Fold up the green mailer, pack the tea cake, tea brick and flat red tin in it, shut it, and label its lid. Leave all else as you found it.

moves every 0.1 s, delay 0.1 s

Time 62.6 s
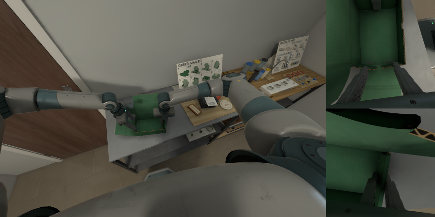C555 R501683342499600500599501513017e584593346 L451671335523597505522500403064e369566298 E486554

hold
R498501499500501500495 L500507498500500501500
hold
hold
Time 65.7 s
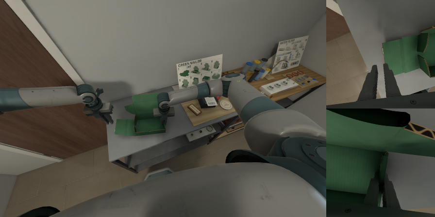C555 R502684343500600500599500512009e583594347 L414663332500600500599500512016e355559284 E486554

L496543501
L501537500
L508523500
L514507502
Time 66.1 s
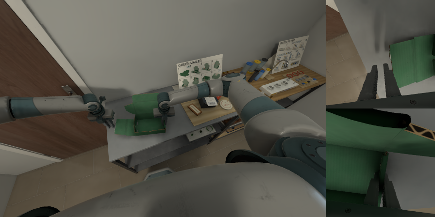C555 R502683343501600500599499512009e583593347 L412677333500600500599500512016e357567285 E486554

L520484503
L524465503500500500505e508481513
L531453504
L538452505500500500530
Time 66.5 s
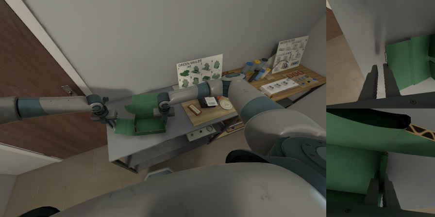C555 R502684343501600500599499512009e584593347 L416676333500600500599500512017e359567287 E486554

L546459506
L552469506500500500522
L554481506
L553492506e535501533
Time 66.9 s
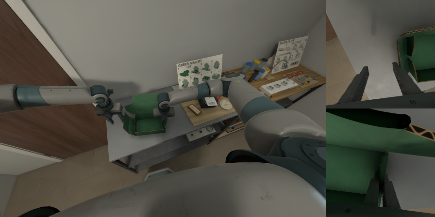C555 R502684343500600500599499512009e583593347 L429662335500600500599500512070e363560294 E486554

L548501505e535503531
L543506505e533506527
L537508504
L533509504
